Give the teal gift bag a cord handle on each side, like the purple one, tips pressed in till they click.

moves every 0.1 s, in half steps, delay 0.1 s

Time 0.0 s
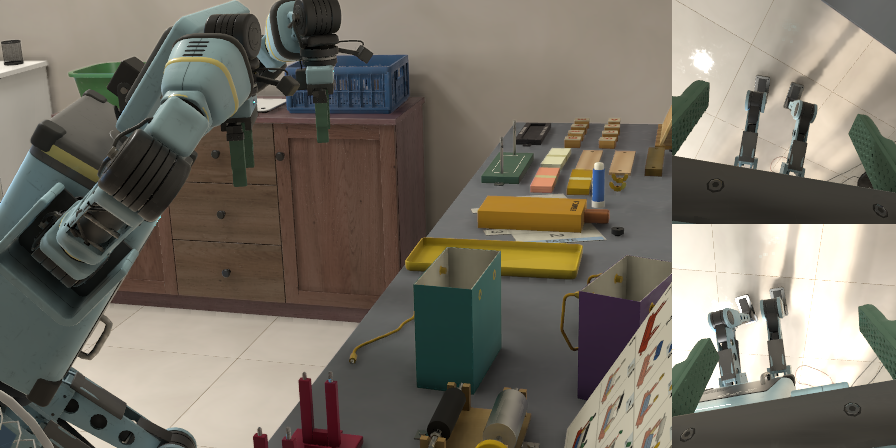C517 R457602646499600500499500400110e430583584 L487601721501600500499500400110e452576783

hold
R500496500 L500496500e506504499
R498484500e498486500 L498484500e514508497
R498470500e496472501 L498470500e517502496
R498458500e494460501 L498458500500500498500e515490492
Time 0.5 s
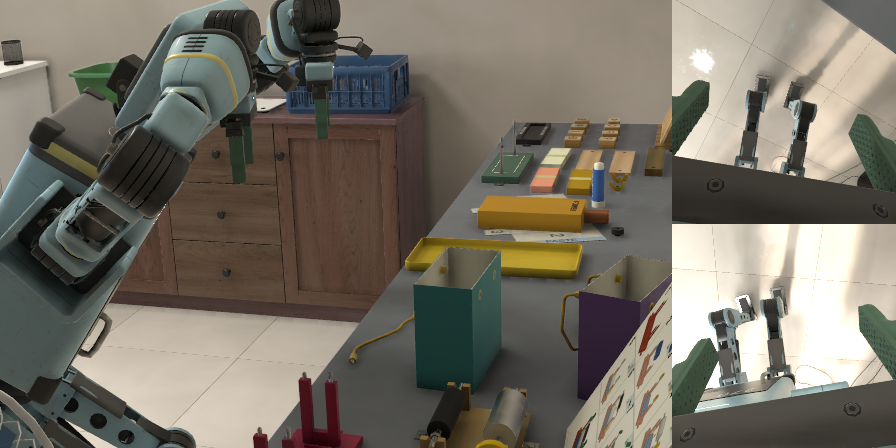C517 R456599646499600500499500400110e430580584 L487598721501600500499500400110e455577782

R498450500500500498500e493454504 L500448500e506474490
R500446500e493452506 L500444500e495460489
R500450500e493456506 L500452500e492456492
R500460500e494462501 L500462500e493462498
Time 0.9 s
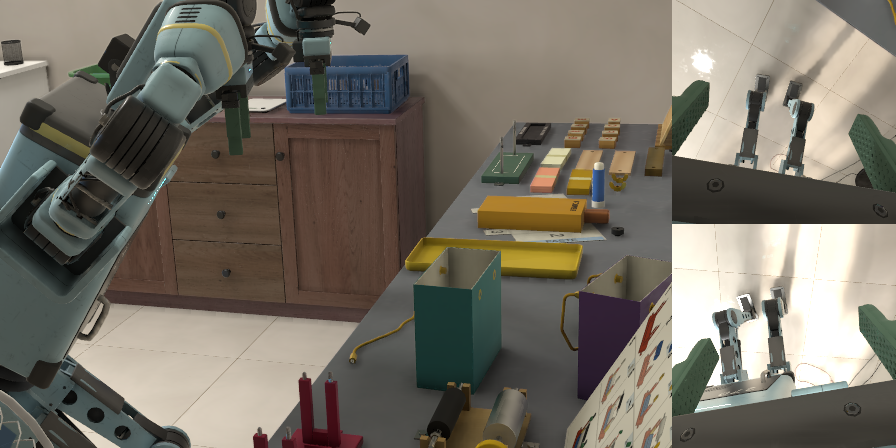C517 R456588646500600500499500400110e428572585 L487587721502600500499500400110e455572780

R500464500e494462501 L500464500e495462497
R500462500e494460501 L500460500e493460498
R500458500e494460501 L500458500e493458496
R500460500e494460501 L500460500e493458496
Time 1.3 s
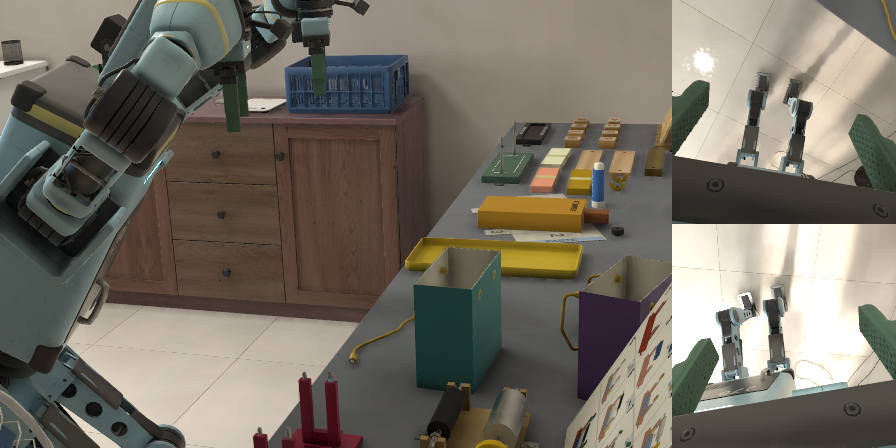C517 R456580646500600500499500400110e427564586 L487579721502600500499500400110e453563779

R500462500e496462501 L500462498e493460498
R500460500e496460501 L500462500e495460497
R502462500e494458501 L502462500e495462497
R502472500e496464499 L502472500e498466499
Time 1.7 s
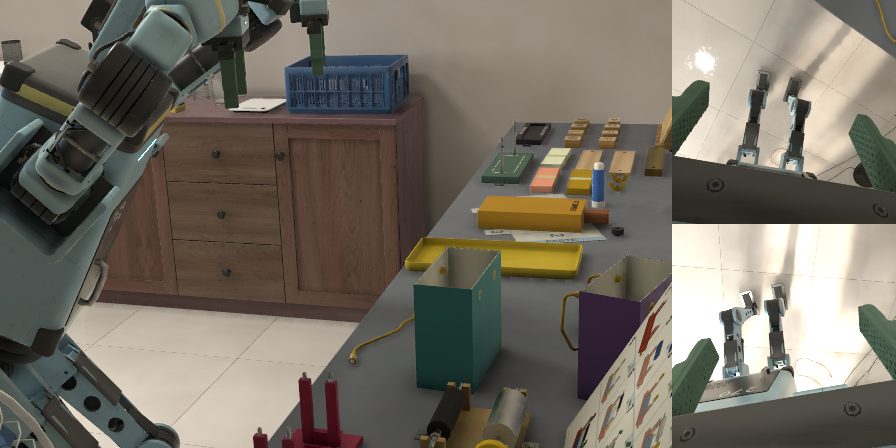C517 R456570646500600500499500400110e426552586 L487569721502600500498500400110e452552778

R504486501500500502500e498478499 L502488501500500502500e500480502
R504498501 L504500501
hold
hold
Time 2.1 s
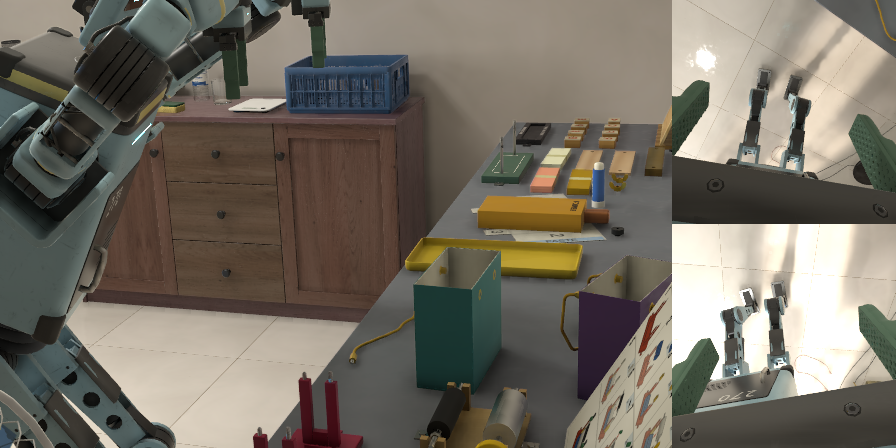C517 R457569646499600500499500400110e426550586 L487568721501600500499500400110e452550778

hold
L498498500
B502499500
L500500500 B510498499
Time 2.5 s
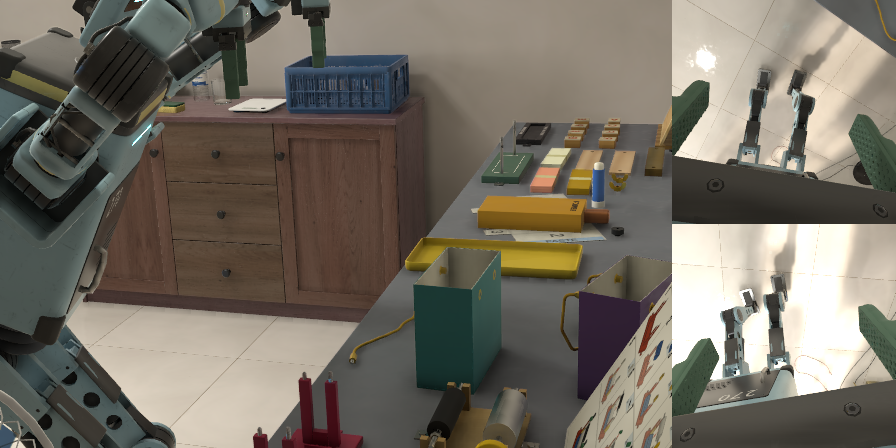C517 R457568646499600500499500400110e426550586 L487568721501600500498500400110e452550778

B522495497
B534492496
B544490495
B553488494
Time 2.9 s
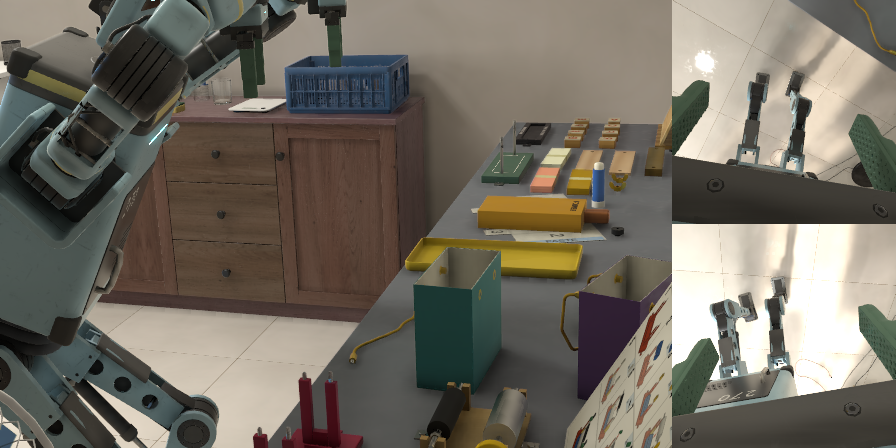C517 R466568643499600500498500400110e433550584 L497567717501600500498500400110e460550776

B559486493
B562485493
B562485492
B560485493
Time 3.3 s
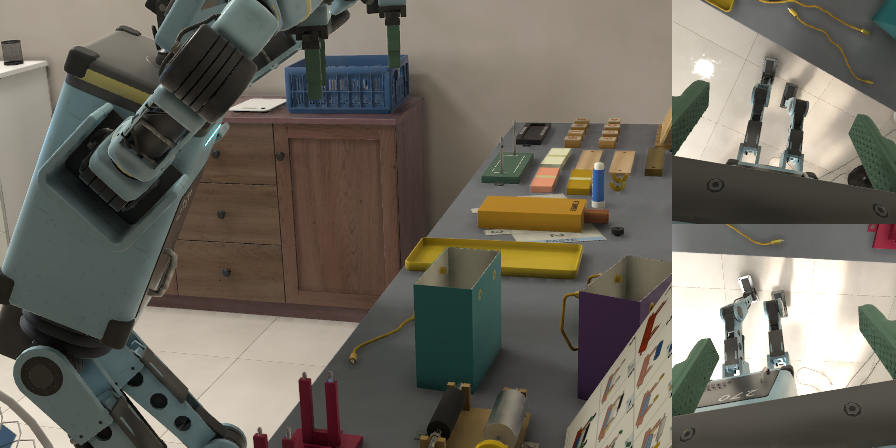C517 R492569634499600500496500400110e456550576 L524568708501600500496500400110e487550768

B556487493
B550488494
B542490495
B531493497
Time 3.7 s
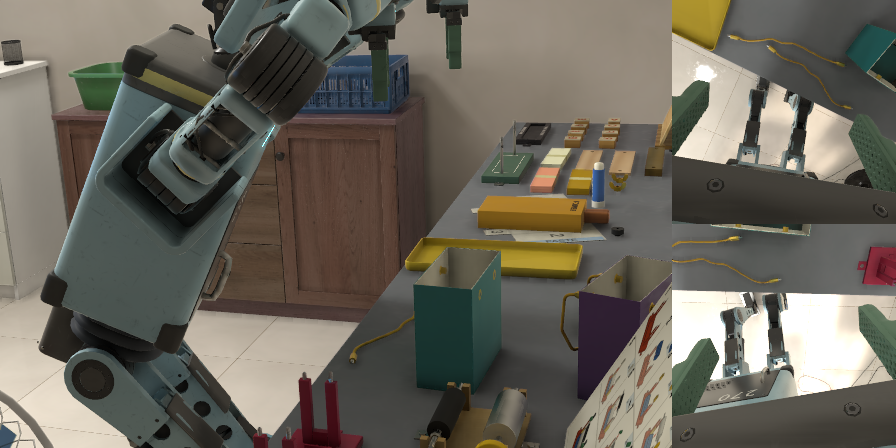C517 R516569624499600500494500400110e481550566 L550568697501600500493500400110e517550757

B519496498
B508498499
hold
hold
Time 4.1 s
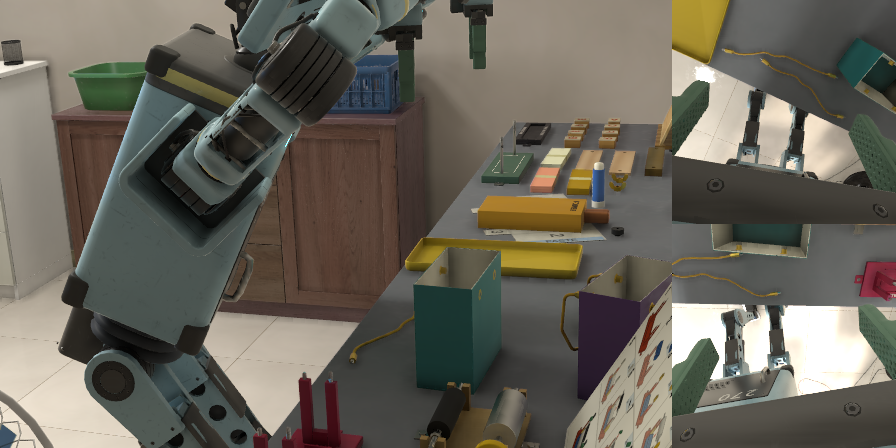C517 R521569623499600500494500400110e486550565 L555568696501600500493500400110e523550755

hold
hold
hold
hold
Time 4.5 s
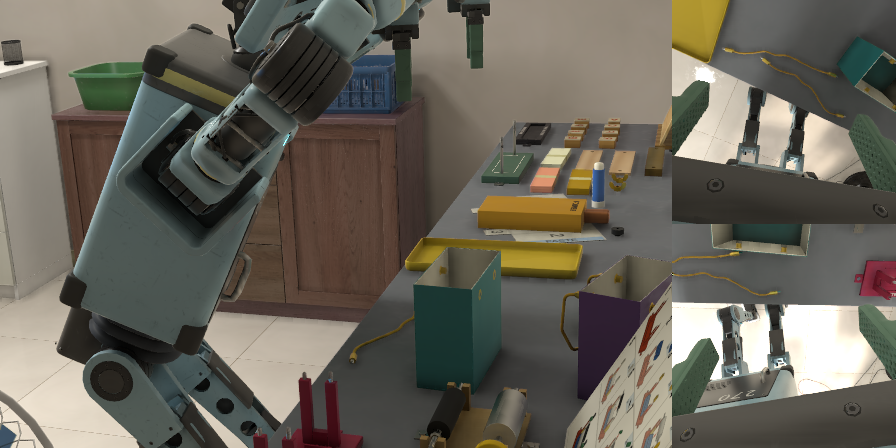C517 R520569623499600500494500400110e486550565 L555568696501600500493500400110e522550755

hold
R504510501500508500460 L496514507500492500460e496496517
R511522502500520500460 L489532515501482498460e489492538
R517534502500530500460 L482552527501472498460e481488556
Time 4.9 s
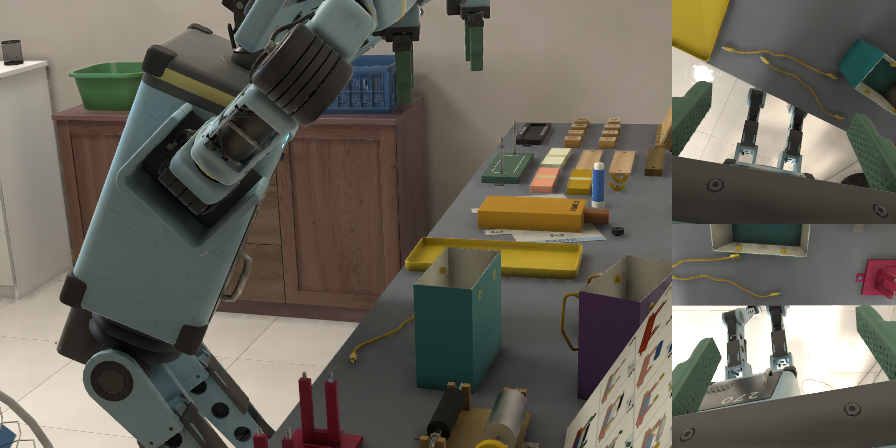C517 R521571623499600500487500401092e486550564 L554571697502600500499500400092e521549759

R521544501500538500460 L478568536501462496460e484500568
R525552500500546500463 L474580543501454496460e488514571
R529560501500552500500 L472586546503450497473e490522568
R530564503500554500500 L472588546503450497500e488524563
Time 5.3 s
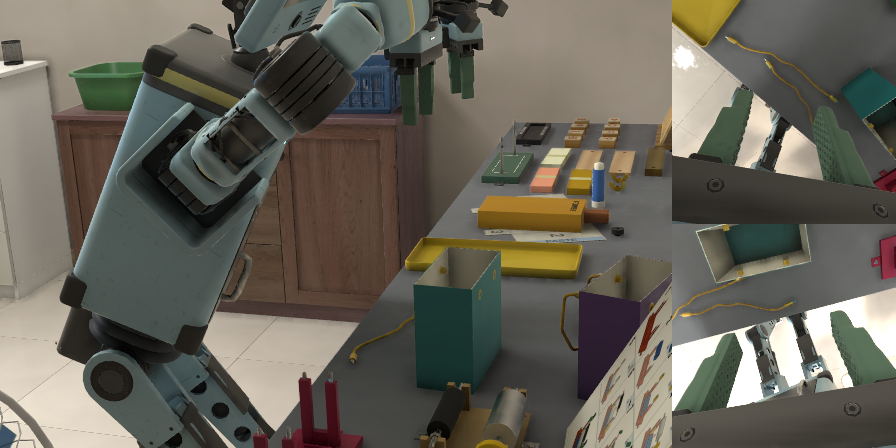C517 R526580623499600500460500409070e487552563 L549586705504600502527501404041e519550771

R530562503501556498500 L472586546501450496500e488524559
R529562501501556498500 L472588546501450496500e492534553
R529560501500554500500 L474588543503452495500
R532562503500554500500 L475592541503454497500
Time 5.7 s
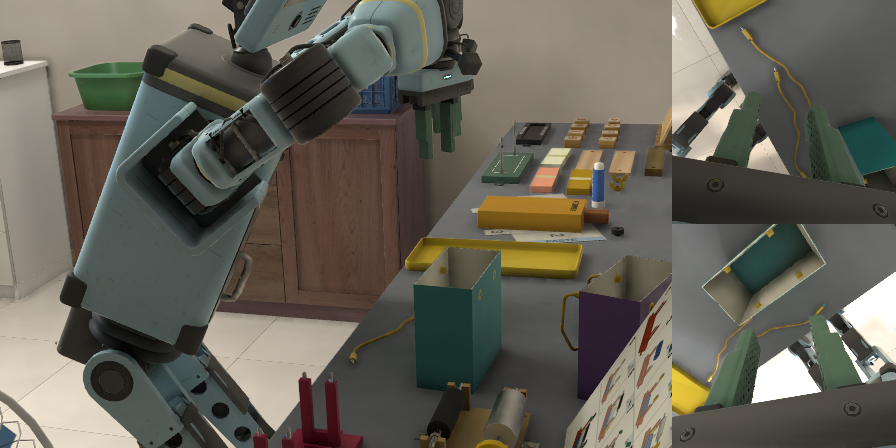C517 R533596623499600500423500437040e489556562 L542608716506600506564501423036e517558786

R532562503500556500500 L478592536501454498500
R529562501500556500500 L479596532501456498500
R529562501500554498500e514510505 L482598529501460498500e500532518
R530562503501554498500e514510507 L485598522501464498500
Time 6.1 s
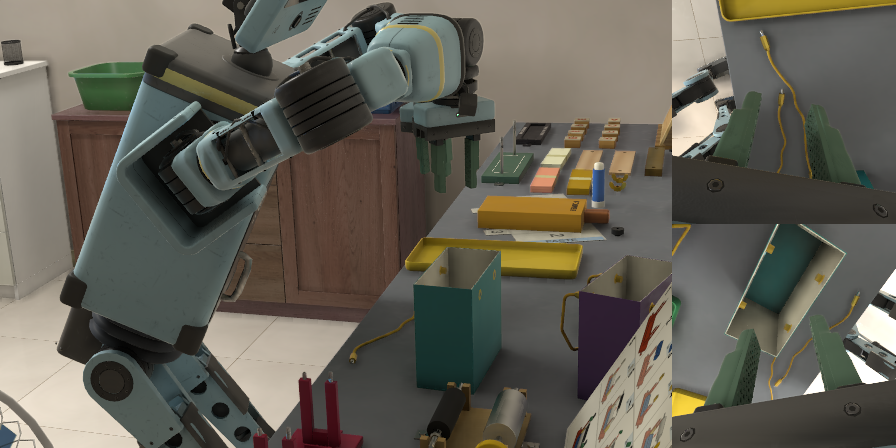C517 R539610624499600500404499474040e492560563 L538629723505599509585501448036e516565792

R530562503502554500500e516514506 L488598517501466498500
R529562501500554500500e518516508 L489602515504468499500
R529560501500554500500e519514510 L493602512504470499500
R525554502500548498500 L494596510501472498500
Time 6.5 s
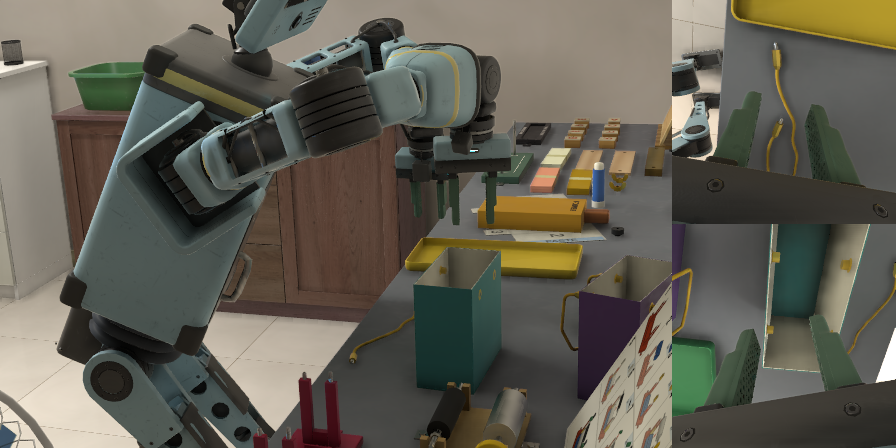C517 R544622624499600500400499509040e495562565 L536648727503599512595501467036e518572792

R521544501500538498500 L494586508500474498500
R515532503502528500500 L495562505500482500500
R513522501502520500500 L497540503502488500500
R506512501500512500500 L498518500
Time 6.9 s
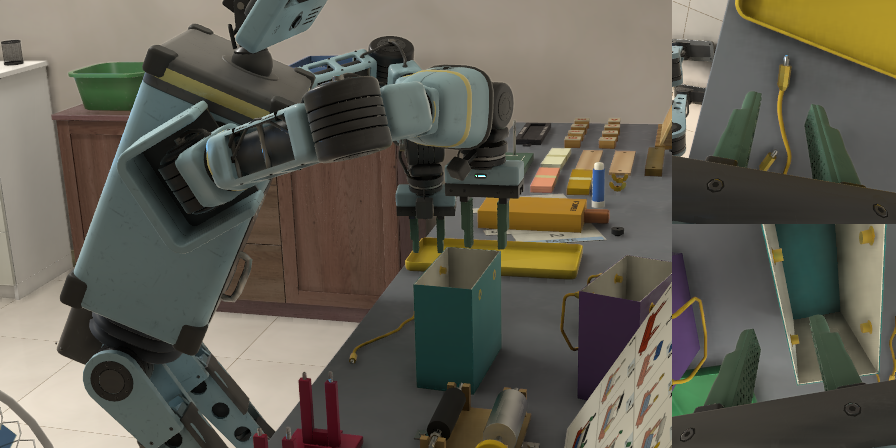C517 R549630625500600500406499535040e499565566 L535664728502599513599500483036e522581791

hold
hold
L500500500
R500502498 L500504500500500500492
R498514499 L500518502498496500500
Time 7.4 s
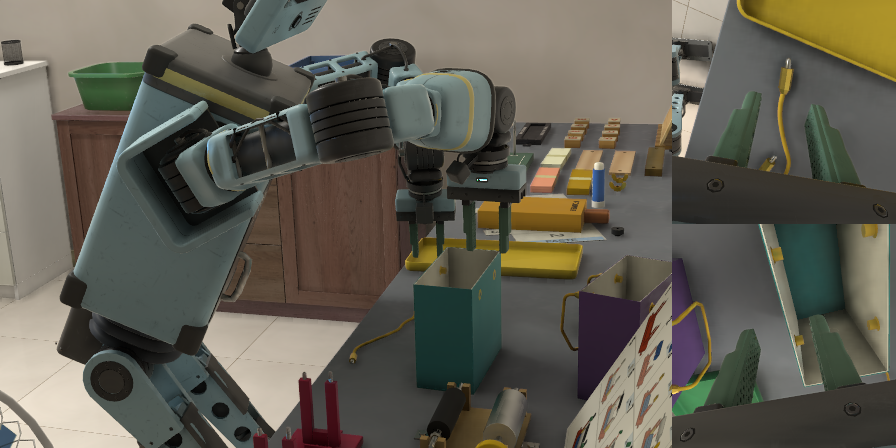C517 R549631625500600500408500538040e500565567 L534666728502599514599500485036e522583791

R496528499500498500500 L501532506498492500500
R496540499500496500500 L502544508500490500500
R496548499500498500486 L501548506500492500500e506522492
R498548499 L501542504
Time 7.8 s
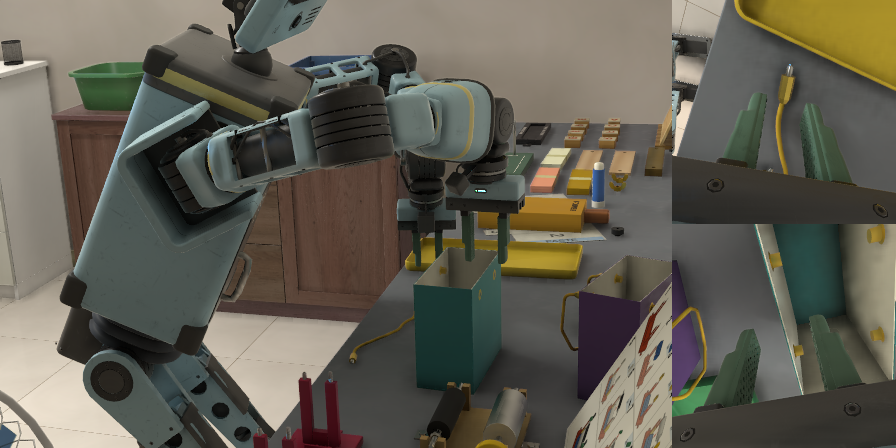C517 R548638624500600500407500537040e500569566 L535674730501599513600500491028e523588790

R500544498 L501528504
R500534500e504508501 L499516502
R500528500 L500506500
R500516500
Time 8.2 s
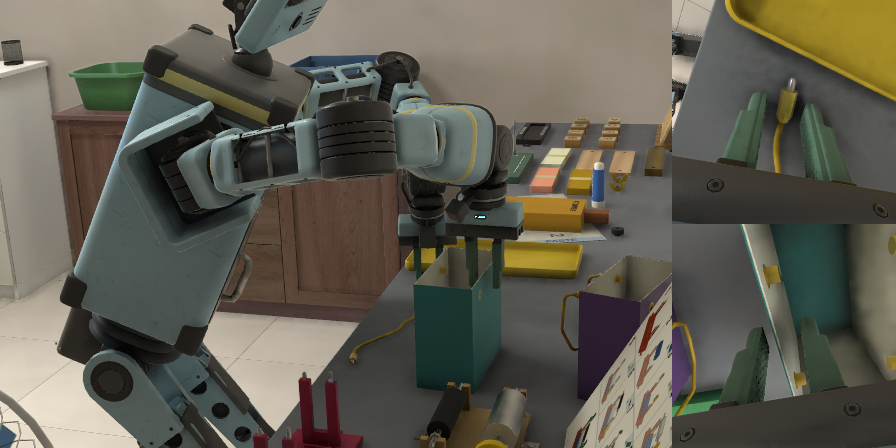C517 R548646624499600500407499537026e501571566 L535679730501599513600500491028e523590790

R500508500 L500500500
L500500500
hold
R500500500500498500474 L500500500500500500472
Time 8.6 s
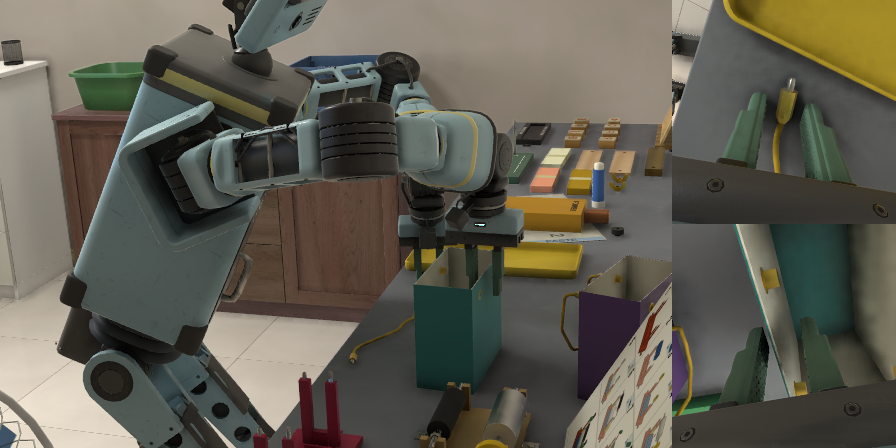C517 R548648624500600500407500537026e502572566 L535679730501599513600500491028e523590790

hold
hold
hold
hold
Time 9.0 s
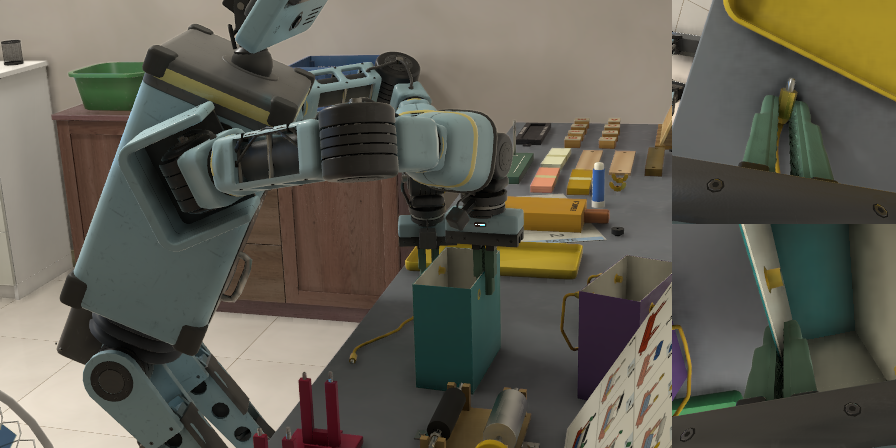C517 R548648624500600500407499536002e502572566 L535679730501599513600500491011e523590790

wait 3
R500492500 L500482500
R500482500 L500462500
R500468500 L500440502
R500458502 L500424502
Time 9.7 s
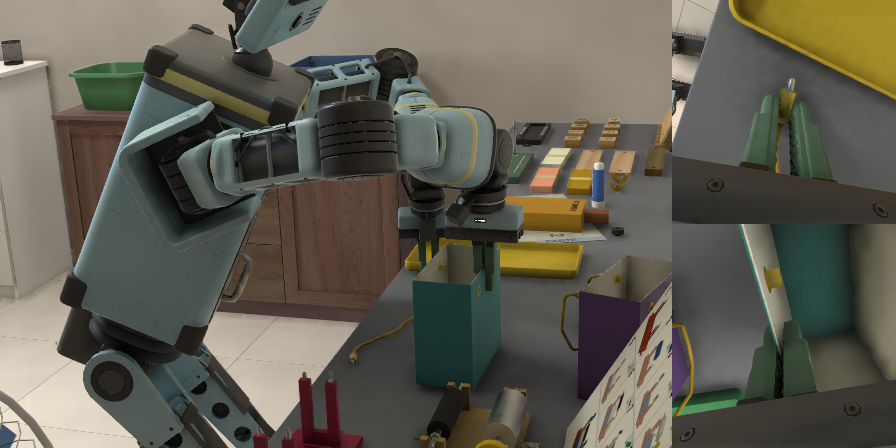C517 R548645624500600500407500536002e501571566 L535672730501599513600500491011e522586792

R500448502500502500500 L500406500e484448512
R501440504500504500500e493472506 L500398502e482440511
R503434505500504500500e491466506 L500394502
R506430507500504500500 L502396500502502500500
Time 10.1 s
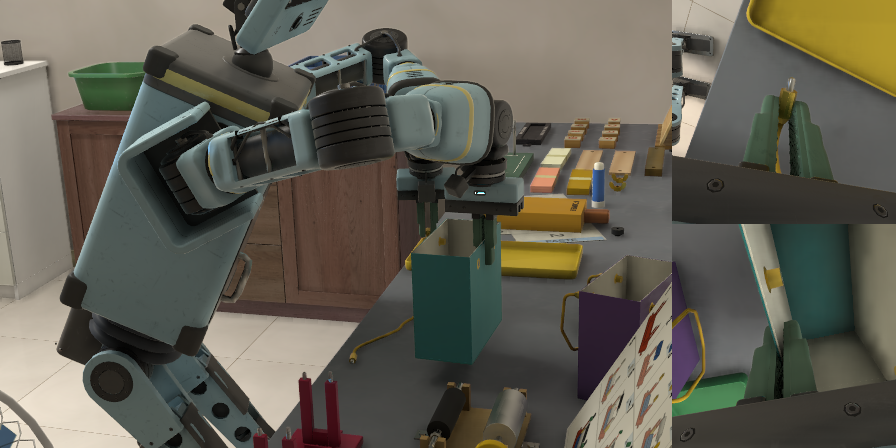C517 R548632625500600500408500538002e499565567 L535650730501599513600500491011e518574795

R504436507500504500500 L500410498502516501500
R506432509500504500500 L501418496505534503500
R510434514500506500500 L502426493505554505500
R515436521500506500500 L504430491508568506500e496466484
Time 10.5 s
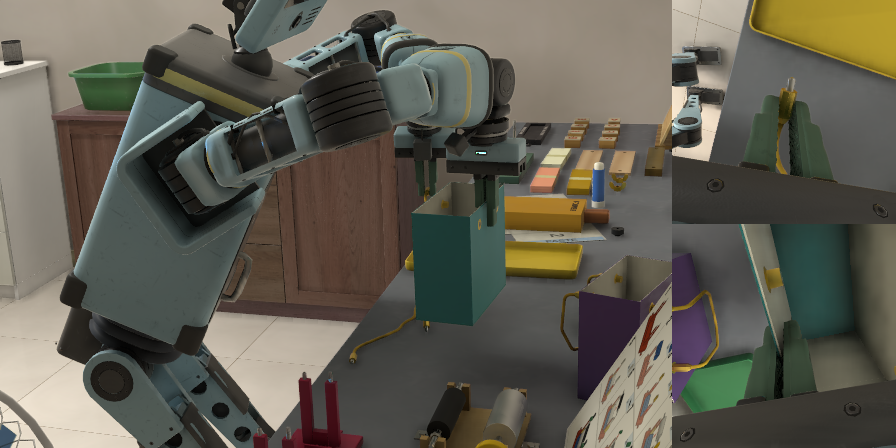C517 R550620626500600500409500541002e499561568 L535633729503599515596501474011e515568795

R521442528500508500500 L503434489508574508500e498468484
R527448535500508500500 L503432487508574506500e498472484
R530454540500510500500 L505432486508574506500e500476482
R533460543500510500500 L504434485508576506500e500478482
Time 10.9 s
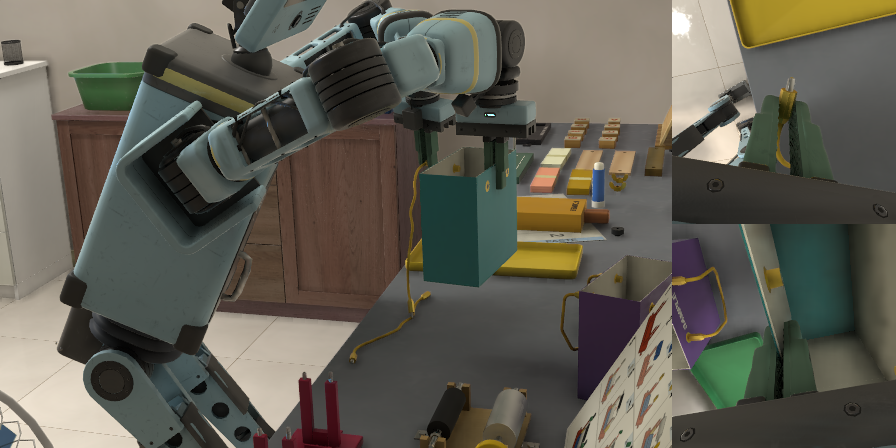C517 R556606634500600500412500547002e503554578 L536616726508598518563509423011e515560791

R537466549500510500500 L508434475508576506500e503476477
R539470550500510500500 L512434466509574504500e508476467
R539474550502510500500 L518436455509574504500e512476458
R539476548502510500500 L521440441507574504500e516478449
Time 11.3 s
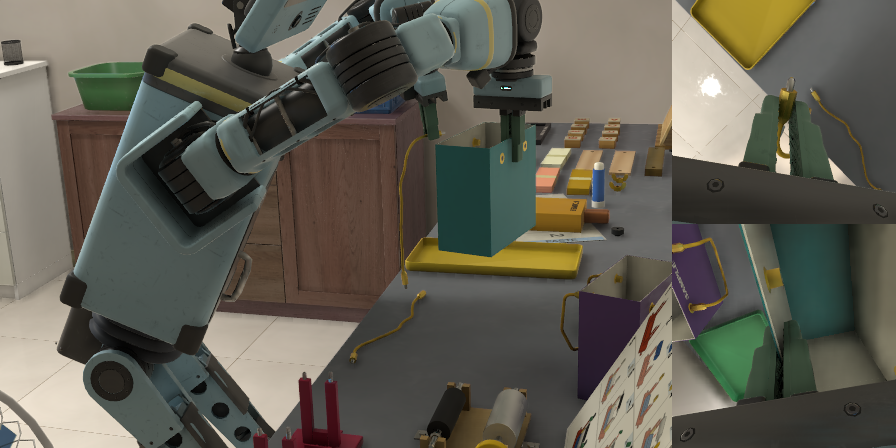C517 R564600645500600500416500554002e509551592 L538602719514597518512517402011e516555784

R539476548500512500500 L526444428507570502500e521480433
R539474550500512500500 L532448418508566500500e523482424
R537476549500510500500 L536456411506560501500e521484417
R534476545500508498500 L537464407506552499500
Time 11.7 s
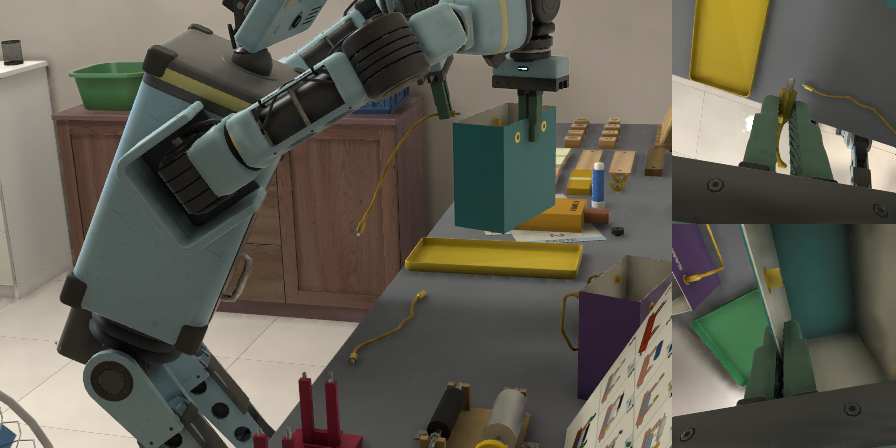C517 R573594655499600500421499561002e514551607 L545590702521597515464522409011e520551768

R530480538500508498500 L535470409503544497500
R524482531502506500500 L532474418503538497500
R515488521500504500500 L524480439501530498500
R510492514500504500500 L515488461501520498500
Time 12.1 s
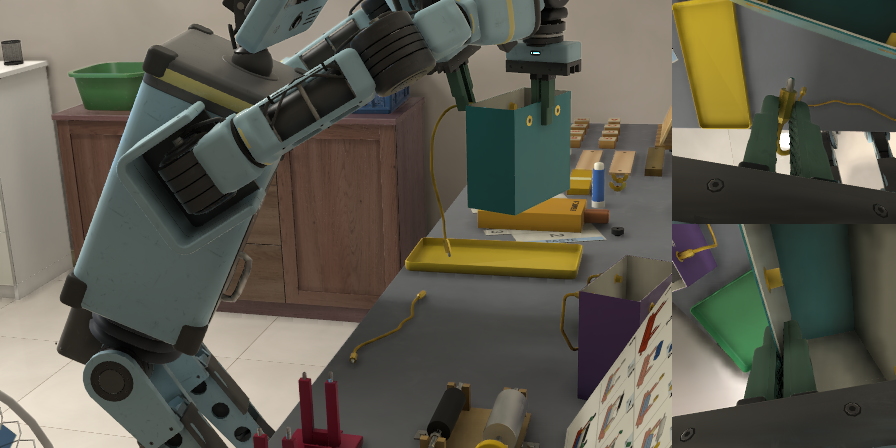C517 R578591662500600500423499564002e516552618 L551585686526596512441525423011e522550755

R506496507 L506494484
L501498496
hold
hold
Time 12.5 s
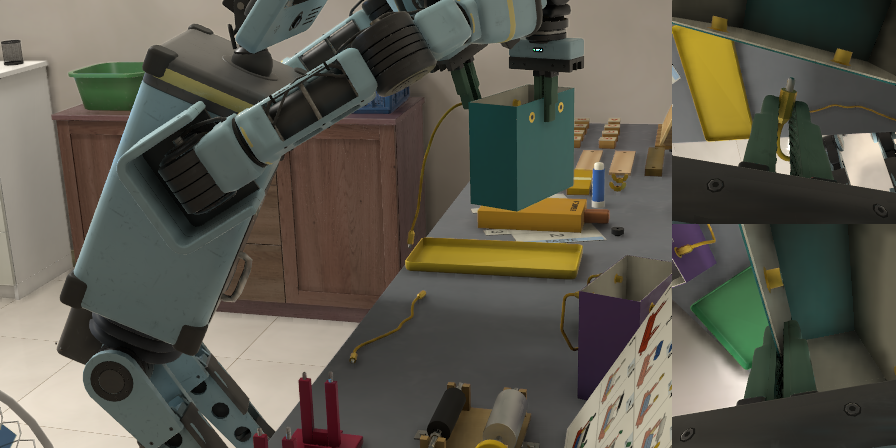C517 R579590663500600500424500565002e516553622 L552584682527596510437526427011e523549750

hold
hold
hold
hold
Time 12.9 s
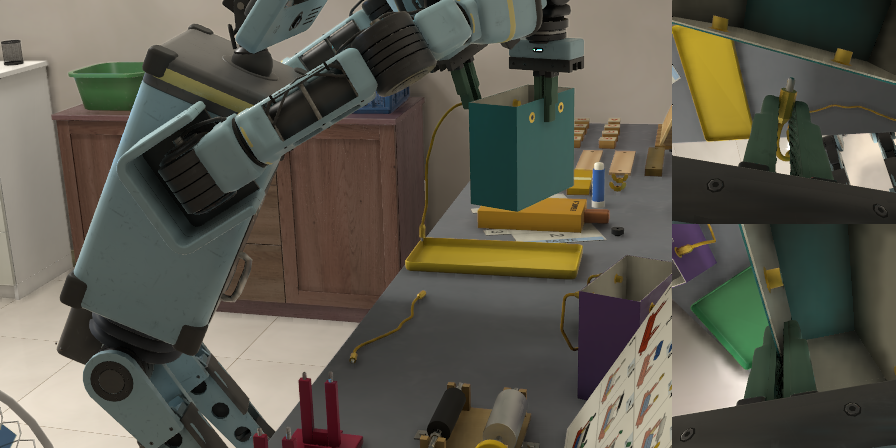C517 R579590663500600500424500565002e516553622 L552584682527596510437526427011e523549750

hold
hold
hold
hold
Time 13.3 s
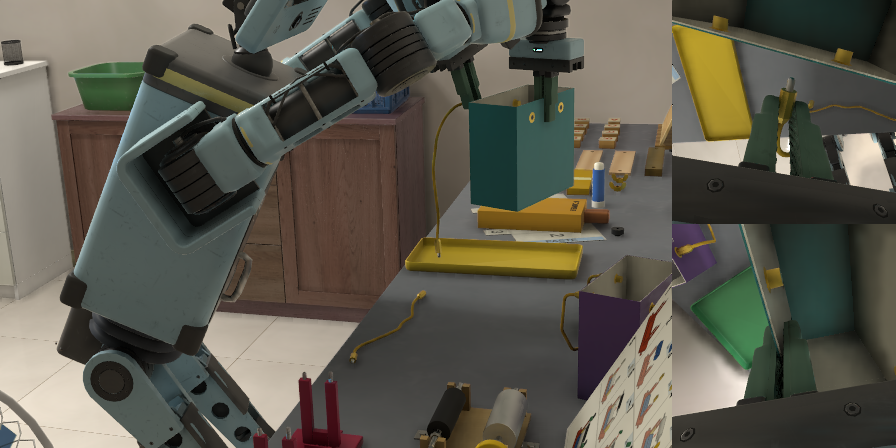C517 R579590663500600500424500565002e516553622 L552584682527596510437526427011e523549750

hold
hold
hold
hold
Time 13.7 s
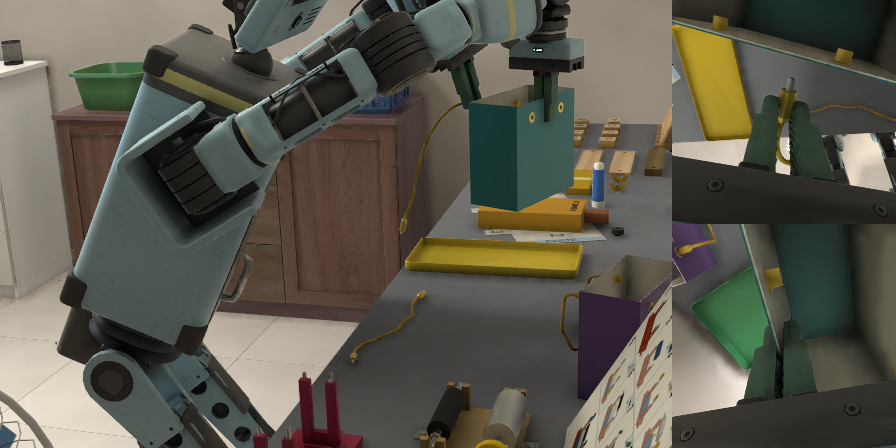C517 R579590663500600500424500565002e516553622 L552584682527596510437526427011e523549750

hold
hold
hold
L494504491500502500500
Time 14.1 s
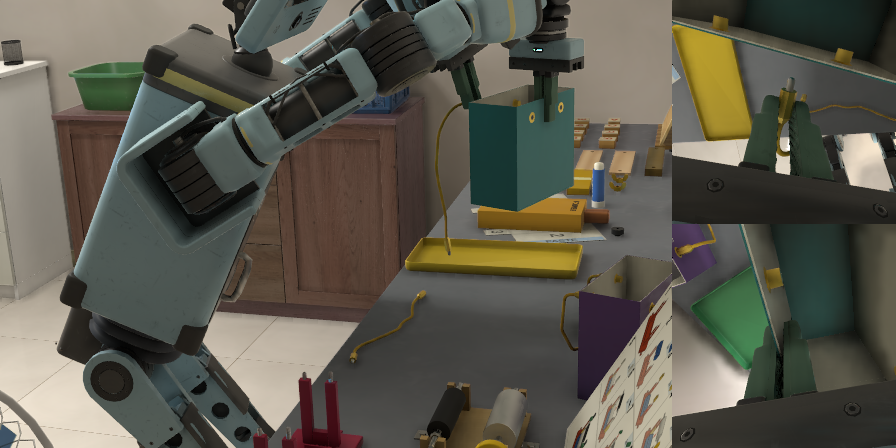C517 R579590663500600500424500565002e516553622 L552584682527596510437526427011e523549750

L487506482
L485508473501502498500
L487508470501502498500
L494506475
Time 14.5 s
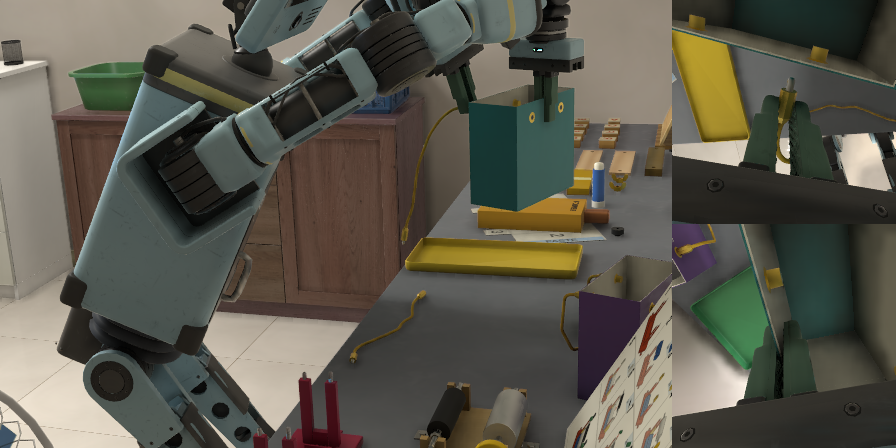C517 R579590663500600500424500565002e516553622 L550585678529595511436527428011e523549747

L502504483
L508502490
L507500494
L505500495
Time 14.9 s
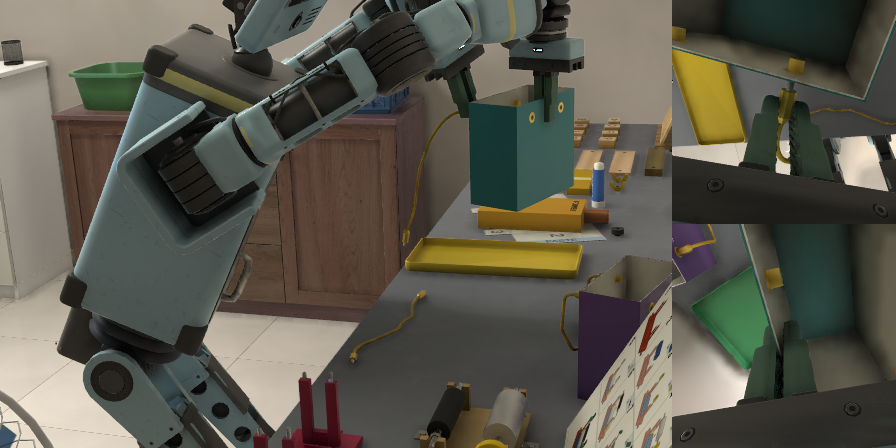C517 R579590663500600500424500565002e516553622 L550586675529595511436527428011e523550744

L505500495
R497498503 L508500492
R496498507 L510500491498500499500
R492500510 L512500491
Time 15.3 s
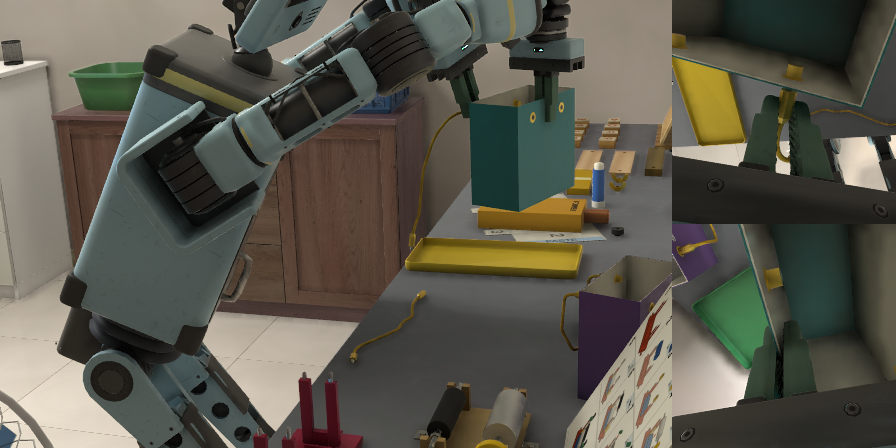C517 R579590662500600500424501565002e516553622 L551586674528595511436527428011e523550742

R489500513503502503500 L513500493497500497500
L513500493
hold
hold
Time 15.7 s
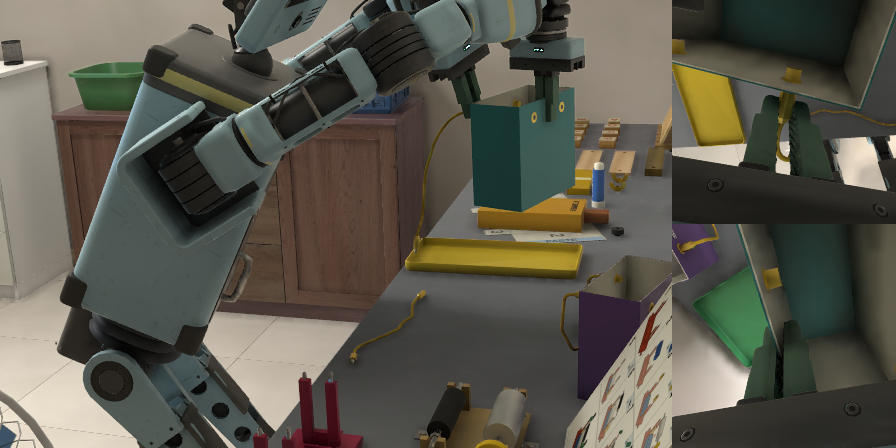C517 R580590662501600500424501565002e516553621 L552586673528595511436527428011e523550741

hold
hold
hold
hold
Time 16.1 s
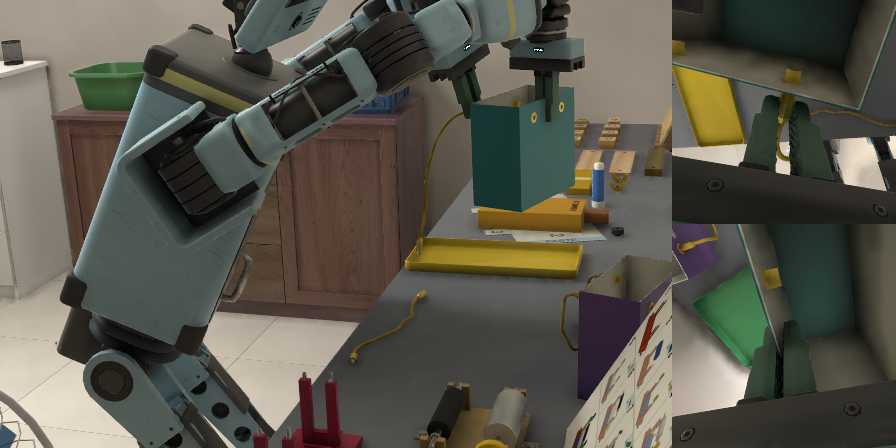C517 R580590662501600500424501565002e516553621 L552586673528595511436527428011e523550741

hold
hold
hold
hold
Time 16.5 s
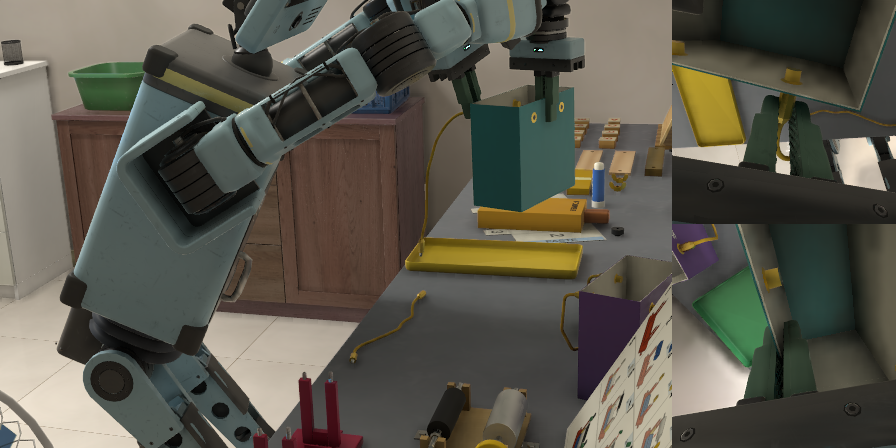C517 R580590662501600500424501565002e516553621 L552586673528595511436527428011e523550741

hold
hold
hold
hold
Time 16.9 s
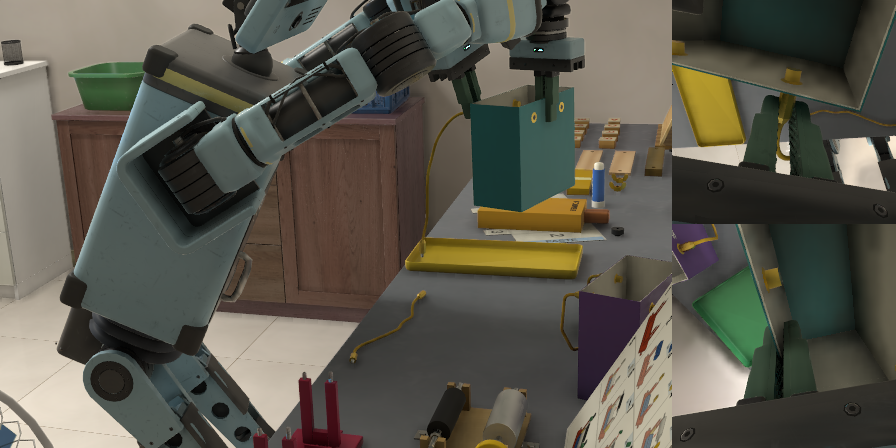C517 R580590662501600500424501565002e516553621 L552586673528595511436527428011e523550741

hold
R487500514 L511498495
L511498493
L511498493497500495500
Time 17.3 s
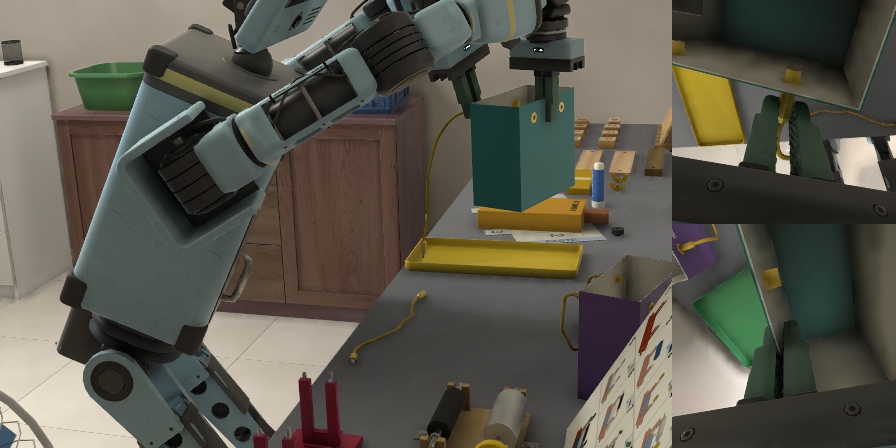C517 R580590662501600500424501565002e516553622 L552586673528595511436527428011e523550741

R487500514
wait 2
R485500516 L513498495
R485500516503502505500 L515498492
hold
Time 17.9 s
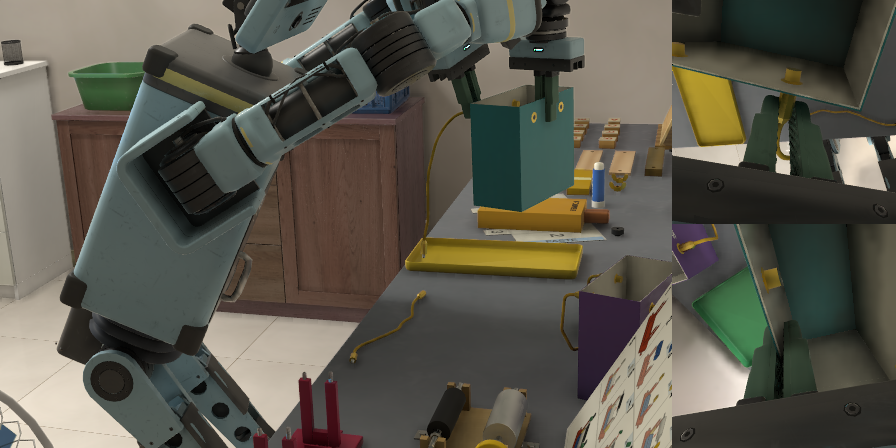C517 R580590663501600500424501564003e516553622 L552586673528595511436527428011e523550741

L515498494
R485500514501504506500
hold
hold
